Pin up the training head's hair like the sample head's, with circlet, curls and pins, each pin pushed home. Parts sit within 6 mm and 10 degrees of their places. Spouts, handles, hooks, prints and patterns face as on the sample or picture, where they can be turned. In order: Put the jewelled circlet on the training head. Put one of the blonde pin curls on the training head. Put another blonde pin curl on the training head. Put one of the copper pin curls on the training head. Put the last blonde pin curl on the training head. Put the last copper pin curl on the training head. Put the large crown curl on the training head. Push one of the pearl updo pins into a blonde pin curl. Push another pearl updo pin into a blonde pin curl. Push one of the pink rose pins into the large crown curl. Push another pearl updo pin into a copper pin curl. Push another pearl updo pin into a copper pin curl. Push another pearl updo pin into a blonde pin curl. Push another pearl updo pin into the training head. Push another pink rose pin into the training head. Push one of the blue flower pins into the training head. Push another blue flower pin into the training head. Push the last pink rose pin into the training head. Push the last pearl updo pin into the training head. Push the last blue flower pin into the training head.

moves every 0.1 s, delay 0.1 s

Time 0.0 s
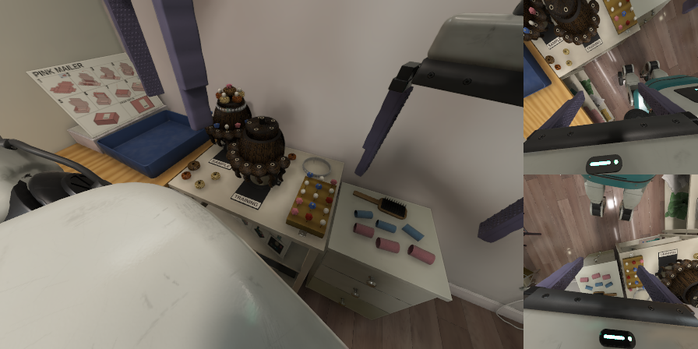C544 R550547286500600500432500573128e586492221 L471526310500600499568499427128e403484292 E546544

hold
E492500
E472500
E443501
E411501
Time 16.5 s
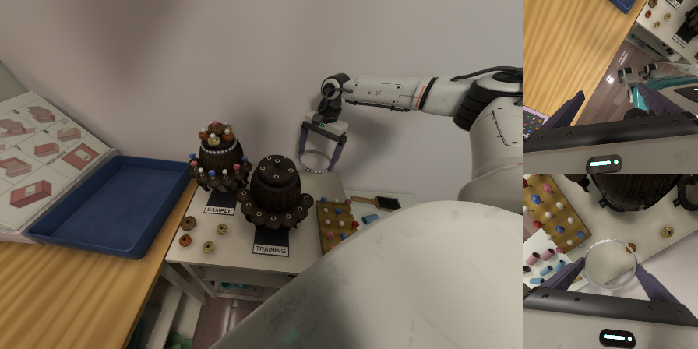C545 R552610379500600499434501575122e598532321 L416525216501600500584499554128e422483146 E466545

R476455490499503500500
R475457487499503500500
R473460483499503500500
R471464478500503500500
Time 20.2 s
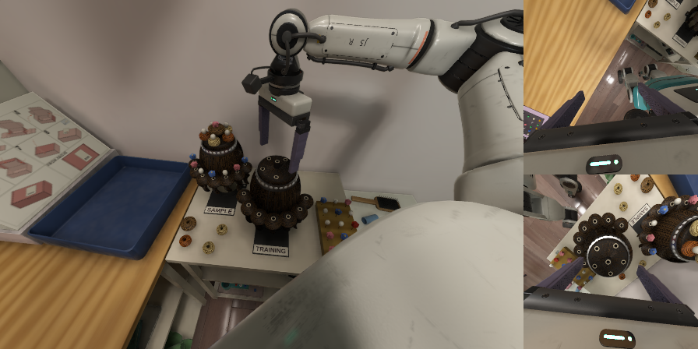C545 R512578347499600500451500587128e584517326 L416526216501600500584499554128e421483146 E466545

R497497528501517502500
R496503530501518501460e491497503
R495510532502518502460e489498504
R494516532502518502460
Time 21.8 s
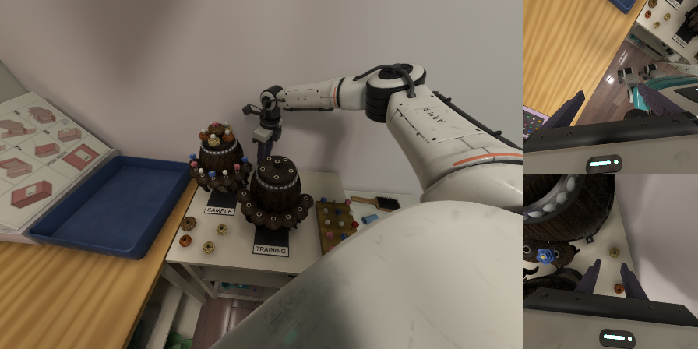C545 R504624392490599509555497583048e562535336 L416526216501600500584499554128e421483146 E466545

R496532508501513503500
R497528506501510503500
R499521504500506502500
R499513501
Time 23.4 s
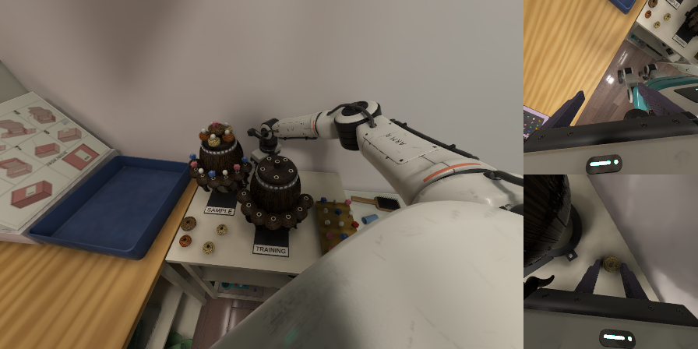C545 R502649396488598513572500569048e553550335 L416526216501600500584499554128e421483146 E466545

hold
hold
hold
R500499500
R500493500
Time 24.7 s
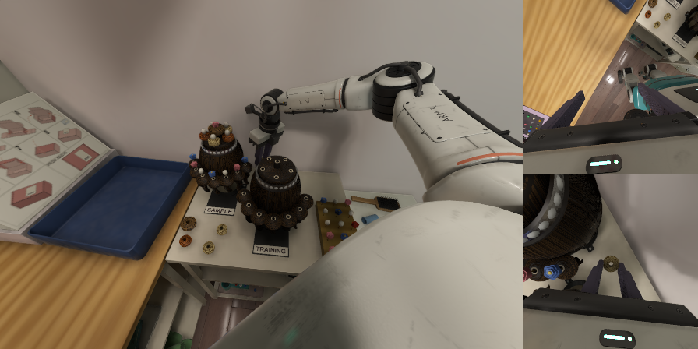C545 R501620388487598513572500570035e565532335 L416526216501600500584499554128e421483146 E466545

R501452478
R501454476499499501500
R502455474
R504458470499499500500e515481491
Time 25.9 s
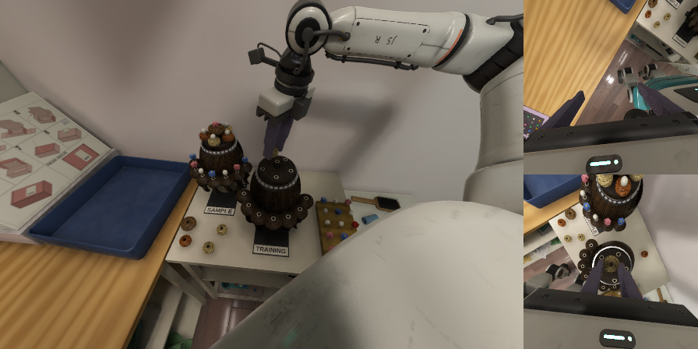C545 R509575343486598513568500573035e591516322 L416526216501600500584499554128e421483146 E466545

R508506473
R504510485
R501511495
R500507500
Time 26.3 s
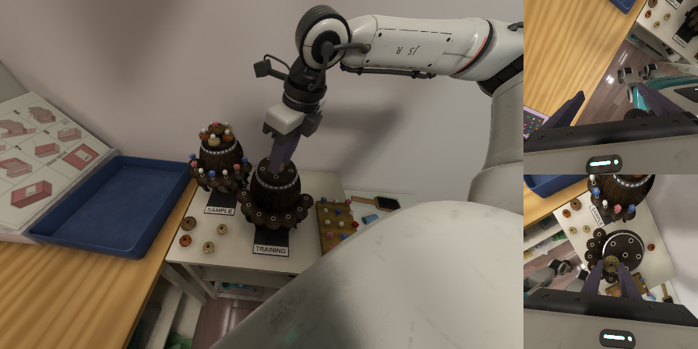C545 R512578333487598512568500574035e595517320 L416525216501600500584499554128e421483146 E466545

R500502500
hold
hold
R500508500
R500515500
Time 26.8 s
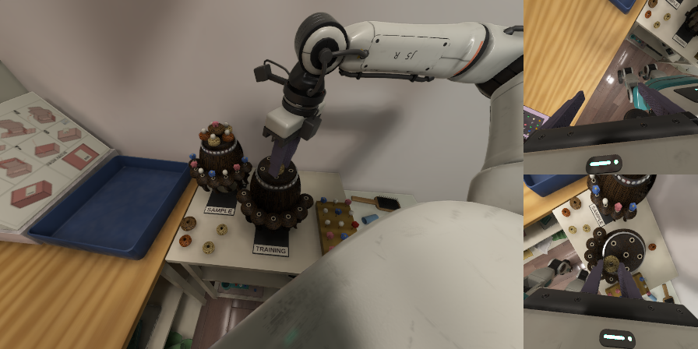C545 R512579333487598512568500574035e595517320 L416525216501600500584499554128e421483146 E466545

R501515500
R500511500500500500510
R500506500500500500507
hold
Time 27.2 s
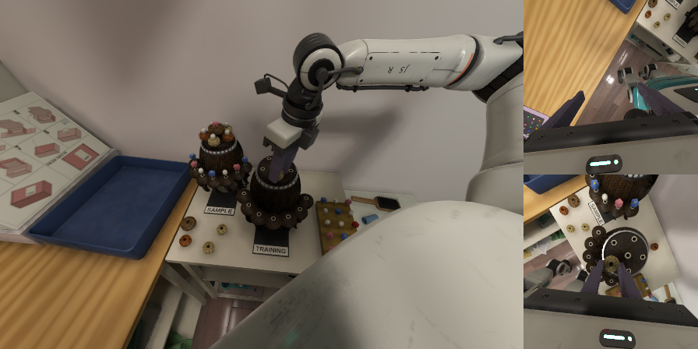C545 R512585333487598512568500574035e596520321 L416525216501600500584499554128e421483146 E466545

hold
R500499500
R500494500
R500489500
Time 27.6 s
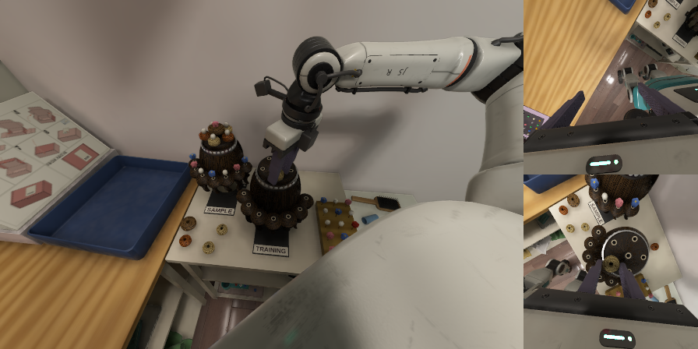C545 R512586333487598512568500574042e596520321 L416525216501600500584499554128e421483146 E466545

R500485500
R498483500500499500500
R489485500500497499500
R479488500500495498506e477481508
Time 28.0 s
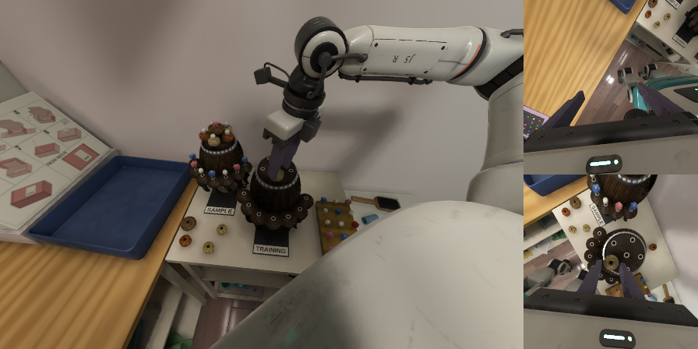C545 R512579333487598512567500574042e595518320 L416525216501600500584499554128e421483146 E466545

R470495500501492498500e468480510
R465502500501490497500
R464512499500488497500
R463521497499487498500
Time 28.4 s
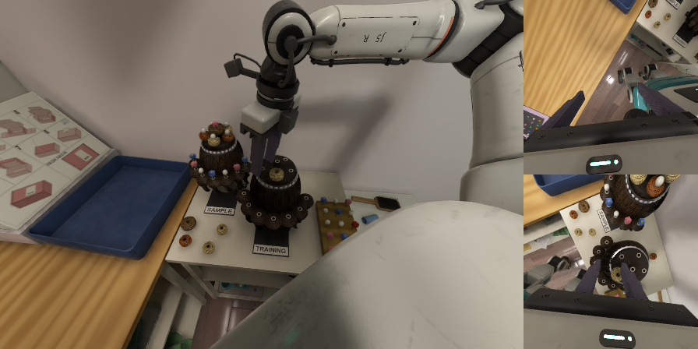C545 R499577333490599511558497581048e582510325 L416525216501600500584499554128e422483146 E466545

R464530497499486497500
R466536497500485497500
R469540496499485498500e461512509
R472543496499485498500e463514507
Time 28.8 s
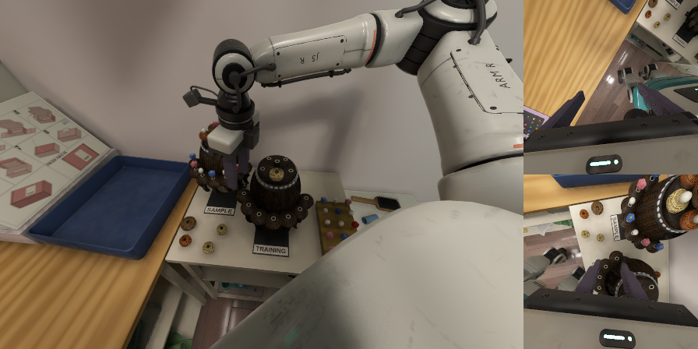C545 R483589332493599508539496592048e562512331 L416525216501600500584499554128e422483146 E466545

R476546497499486498500
R479547497499486498500
R483549497499486498500
R486550497499487498500
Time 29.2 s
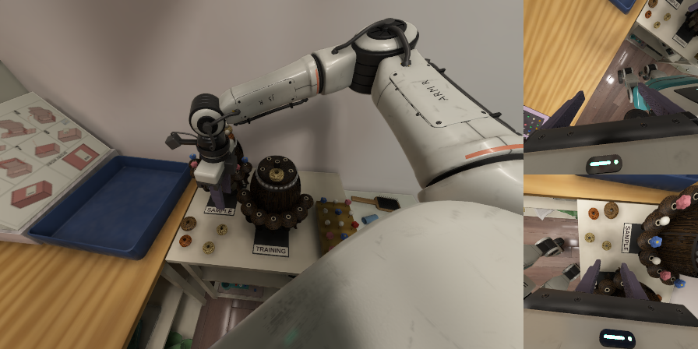C545 R472610330496600504517497598048e546520334 L416526216501600500584499554128e422483146 E466545

R488548497499489498500
R491546498499490499500
R493541498499492500500
R495535498499495500500e487518497
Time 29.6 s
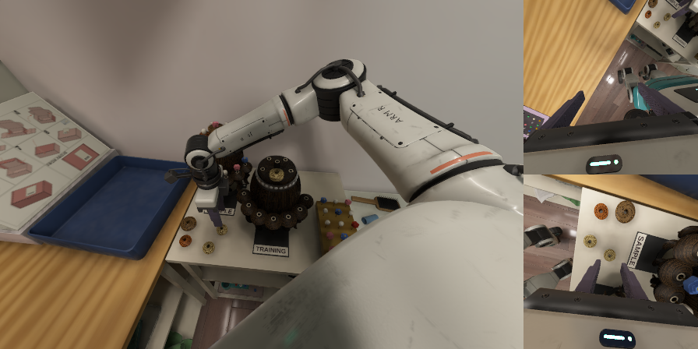C545 R466631329500600501499499600048e535533334 L416526216501600500584499554128e422483146 E466545

R498525499500497500500
R500515500500499500500
R500506501
hold
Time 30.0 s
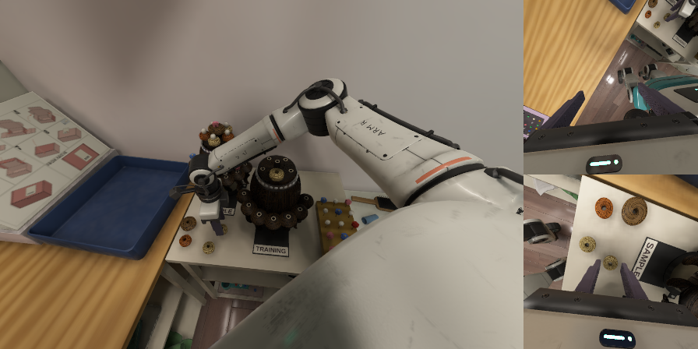C545 R465643328500600500494500600048e531539333 L416526216501600500584499554128e422483146 E466545

hold
R501508499
R501515499
R500515499
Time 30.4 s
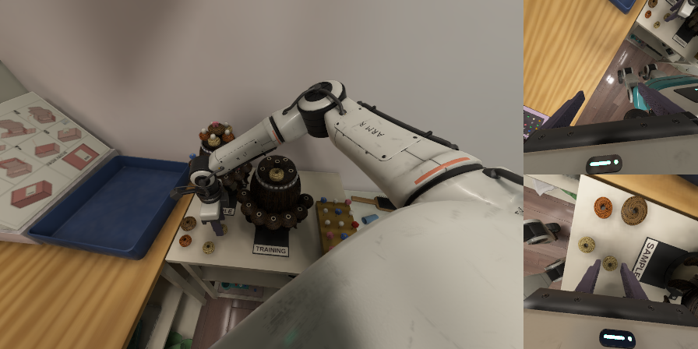C545 R465645328500600500494500600048e531540333 L416526216501600500584499554128e421483146 E466545

R499510500
R500505500
hold
hold
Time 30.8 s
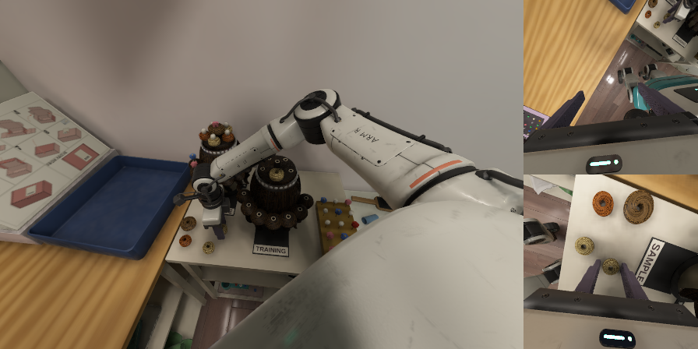C545 R465650328500600500494500600048e530543333 L416526216501600500584499554128e421483146 E466545

R500500500500500500482
hold
hold
hold
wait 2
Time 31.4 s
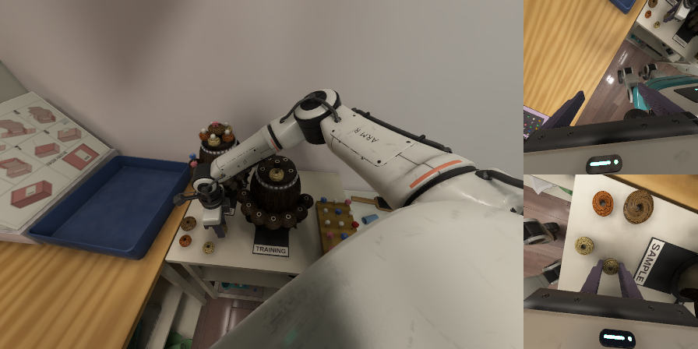C545 R465650328500600500494500600036e530544333 L416526216501600500584499554128e421483146 E466545

R500496500
R500489500500500500493
R501481501500500500504
R503473501
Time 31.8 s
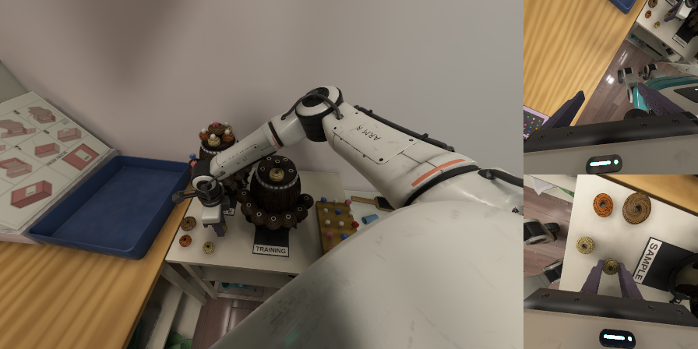C545 R465646328500600500494500600036e530542333 L416526216501600500584499554128e421483146 E466545

R504465502
R506458503
R508454505
R511452506
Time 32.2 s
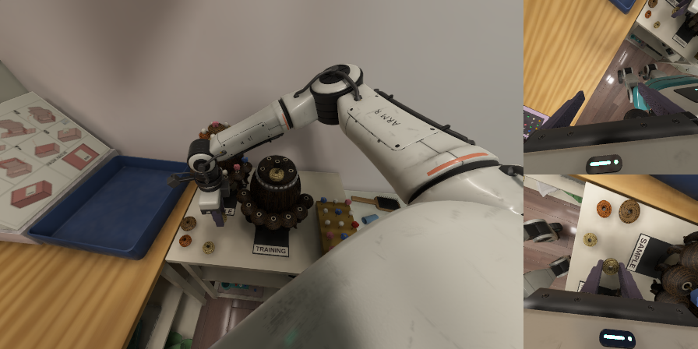C545 R468629330499600500494500600036e536533334 L416526216501600500584499554128e421483146 E466545

R513451507e521473500
R514451508e520472498
R517453509
R520454511
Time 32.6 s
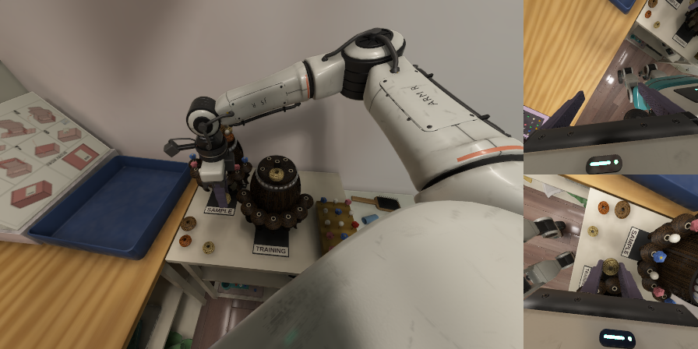C545 R473607333499600500494500600036e545521334 L416526216501600500584499554128e421483146 E466545

R523456512
R527459514500499500500
R531462515
R536467516500499499500
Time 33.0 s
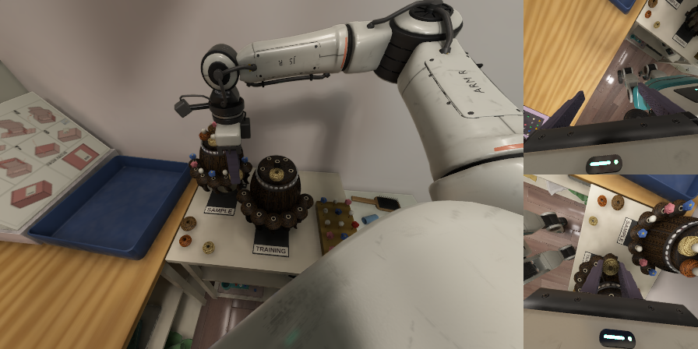C545 R485588339499600500493500600036e558514332 L416526216501600500584499554128e421483146 E466545

R539473518
R541480518500499499500e535498491
R542487518
R541493517500499499500
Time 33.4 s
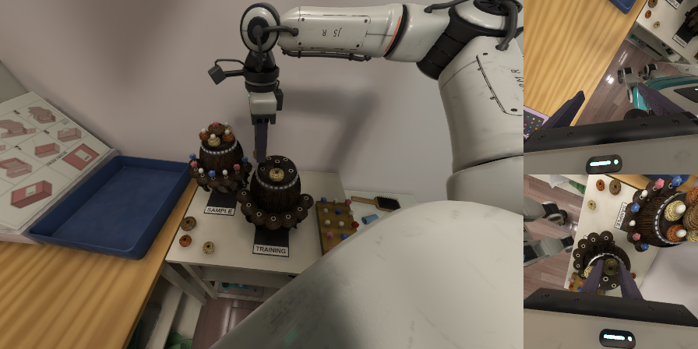C545 R503577346499600500491500600036e574512329 L416526216501600500584499554128e421483146 E466545

R537498515
R530503512
R520508507
R509511503
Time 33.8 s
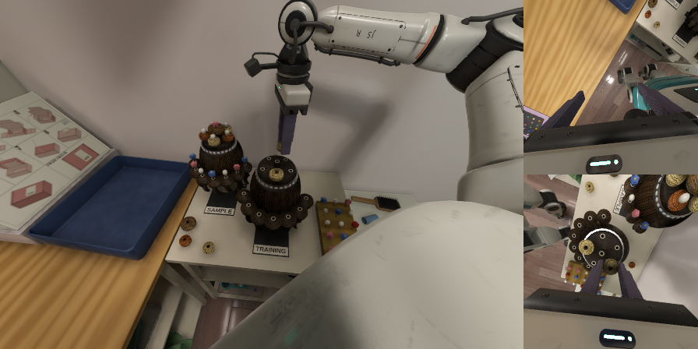C545 R518577352499600500491500600036e587517325 L416526216501600500584499554128e421483146 E466545

R502509501
hold
hold
hold
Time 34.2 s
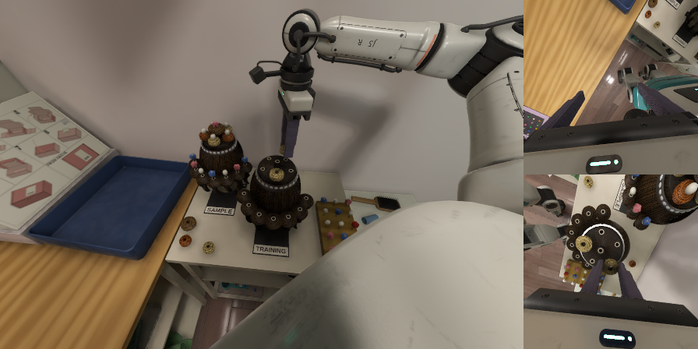C545 R519580352500600500491500600036e589518325 L416526216501600500584499554128e421483146 E466545

R500508500
R500516500
R500516500
R500511500500499500510
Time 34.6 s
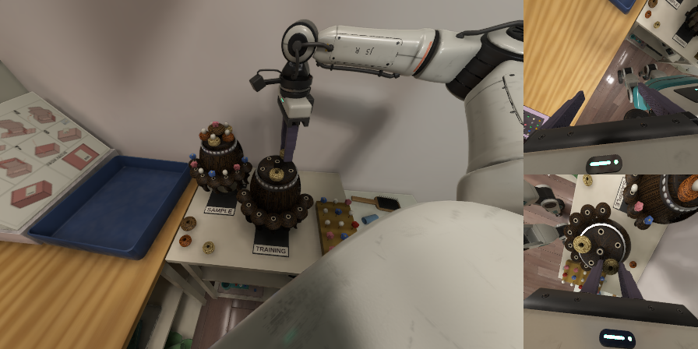C545 R519584352500600500491500600036e589520325 L416526216501600500584499554128e421483146 E466545

R500506500500499500506
hold
hold
R500499500
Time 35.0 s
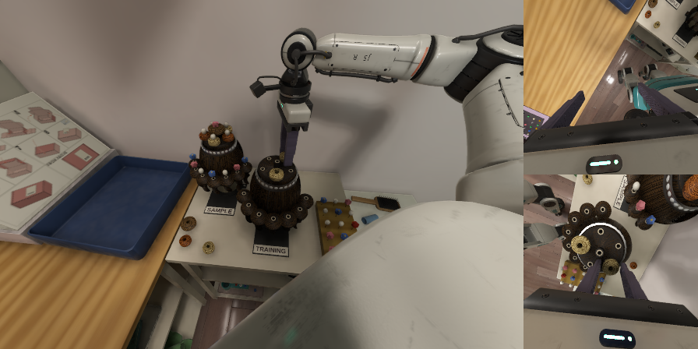C545 R519586352500600500490500599042e589521325 L416526216501600500584499554128e421483146 E466545

R500494500
R500489500e500493498
R500485500
R502484500
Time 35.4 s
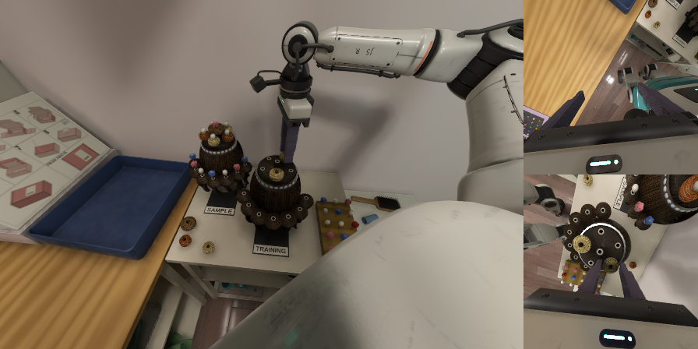C545 R519583352500600500490500599042e589519325 L416525216501600500584499554128e421483146 E466545

R512489501500501500500
R523498502499502500506
R528509507499502499500
R528518513499502499500
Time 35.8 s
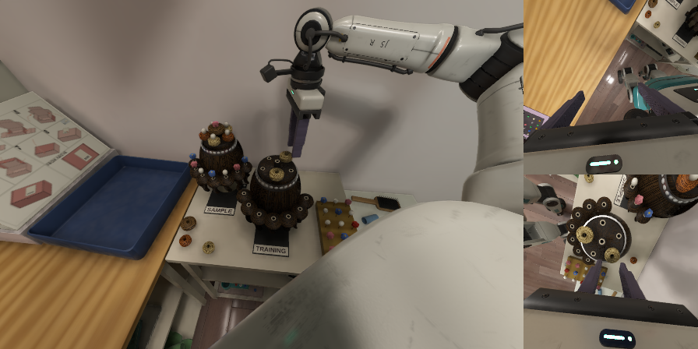C545 R526580353500600499492501600042e593520323 L416525216501600500584499554128e421483146 E466545

R523528518499503499500
R517535523500504499500
R512540526501504500500
R508543527501504500500e493506506
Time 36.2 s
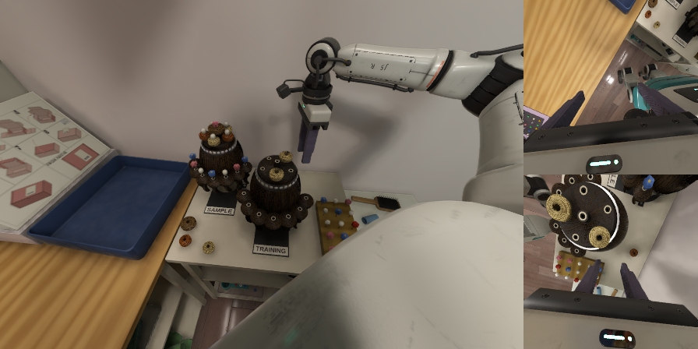C545 R535593362501600498497502600048e597525321 L416525216501600500584499554128e421483146 E466545

R503544527501504500500
R500544527501505500500
R498545527501505500500
R496545526502504501500
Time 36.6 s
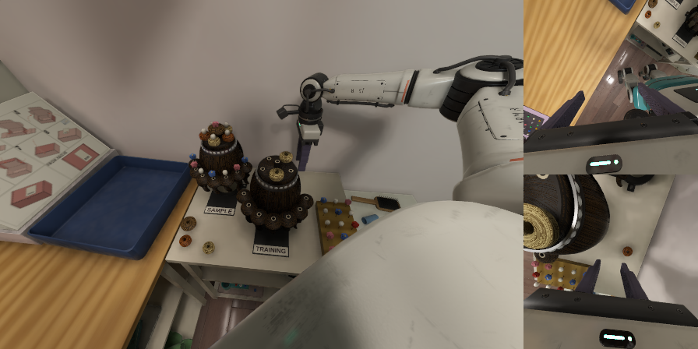C545 R537613373501600498504502600048e592529325 L416526216501600500584499554128e421483146 E466545

R495546525502504501500
R495545524501504501500
R494541521501503501500e473516511
R495535517501502501500
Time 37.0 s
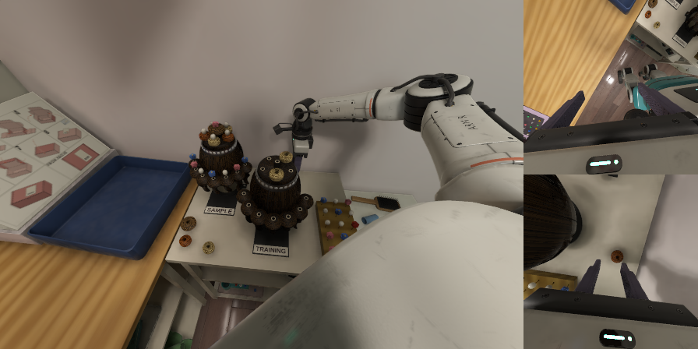C545 R536634384500600499510501600048e581536331 L416526216501600500584499554128e421483146 E466545

R497524509
R498515503
R499506501
R499502500501500500500
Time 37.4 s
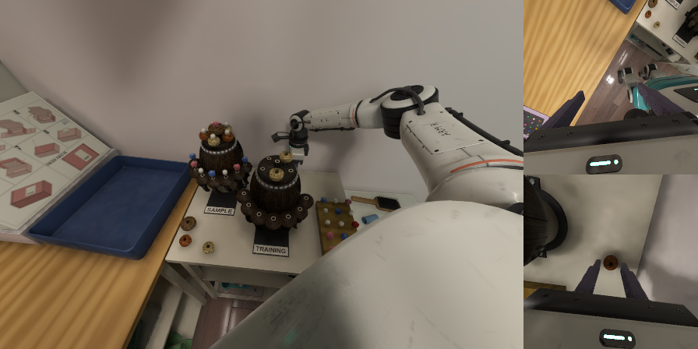C545 R535643388500600499511501599048e574542333 L416525216501600500584499554128e421483146 E466545

hold
hold
R500507500
R500514500
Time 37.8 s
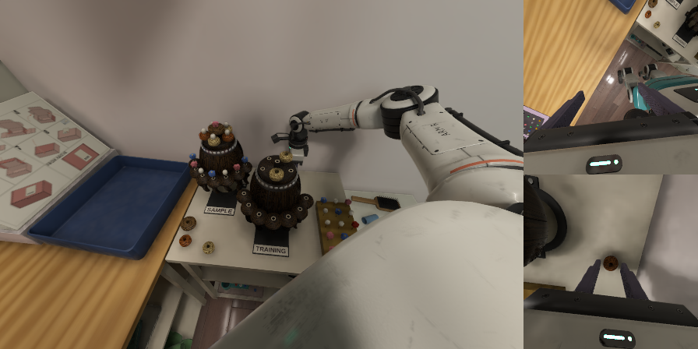C545 R535644388500600500511500599048e574542333 L416525216501600500584499554128e421483146 E466545

R500514500
R501510500
R500505500
hold
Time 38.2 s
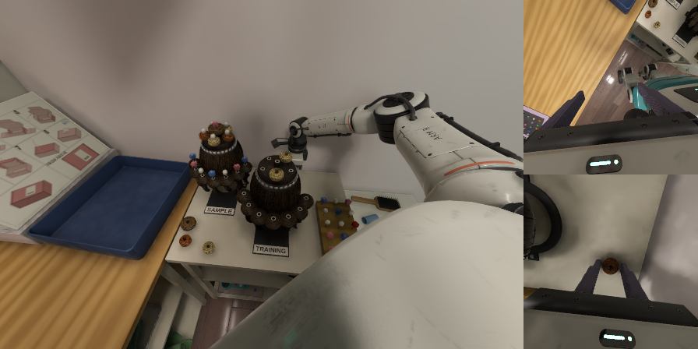C545 R535649388500600500511500599048e572545333 L416525216501600500584499554128e421483146 E466545

hold
R500500500500500500482
hold
hold
hold
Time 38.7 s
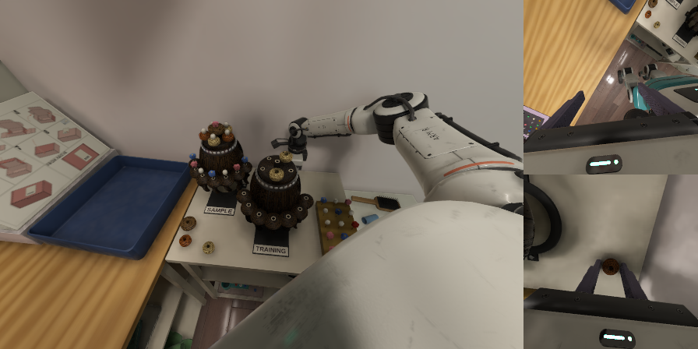C545 R535649388500600500511500599037e572545333 L416525216501600500584499554128e421483146 E466545

R500499500
R500493500500500500493
R500486500
R497476499500500500504
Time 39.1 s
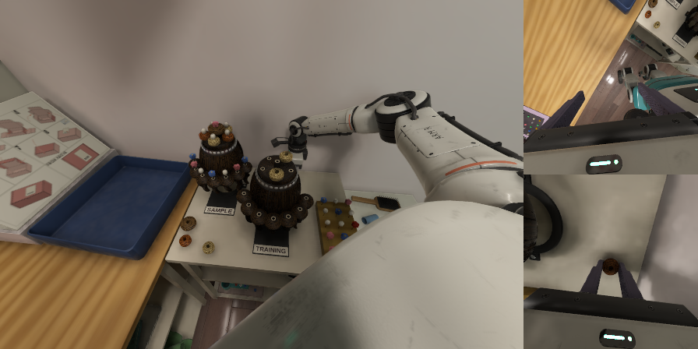C545 R535647388500600500511500599036e572544333 L416525216501600500584499554128e422483146 E466545

R493468498
R490461496
R488456495
R486453494
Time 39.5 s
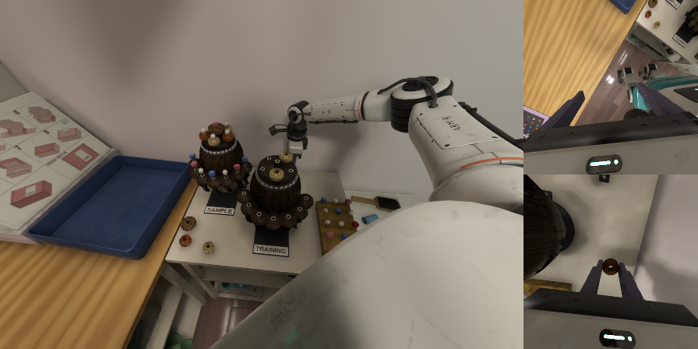C545 R531632387500600501511499599036e576538333 L416525216501600500584499554128e422483146 E466545

R484452492e500478499
R483452490e499476498
R482453489
R482454486
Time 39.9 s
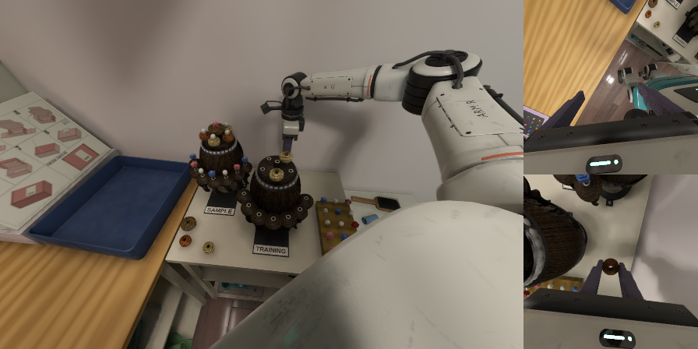C545 R524610383500600501511499599036e577528332 L416526216501600500584499554128e421483146 E466545

R481455484
R480457480
R480459476
R480464471
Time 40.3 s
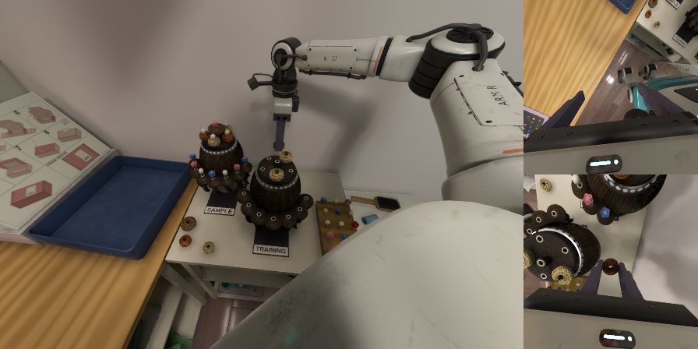C545 R515591375500600501511499599036e576520330 L416526216501600500584499554128e421483146 E466545

R481470467
R483477463e498485496
R484483460
R486490461
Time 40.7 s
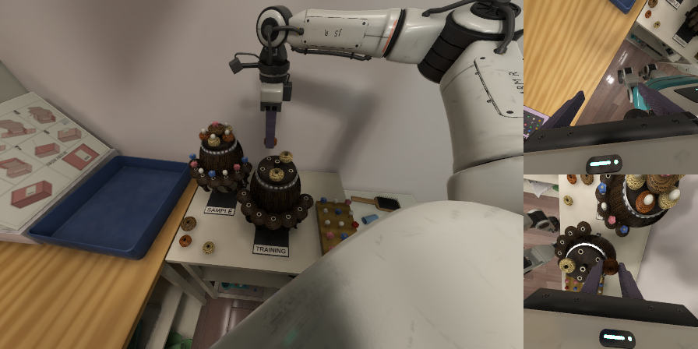C545 R507578360500600501511499599036e576514329 L416526216501600500584499554128e421483146 E466545

R489496463
R491501468
R494505475
R497508486
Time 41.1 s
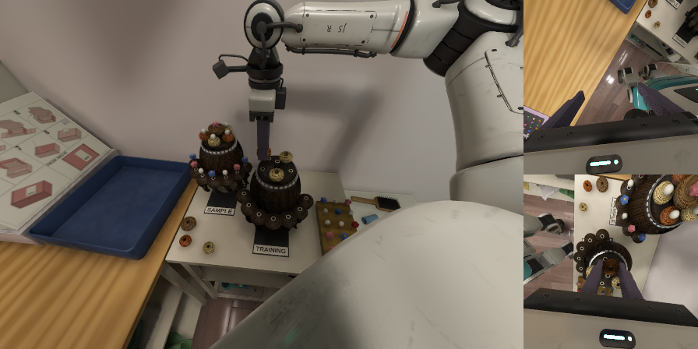C545 R502577345500600501511499599036e576511328 L416526216501600500584499554128e421483146 E466545

R499510495499500500500
R500507500
R500503501
hold
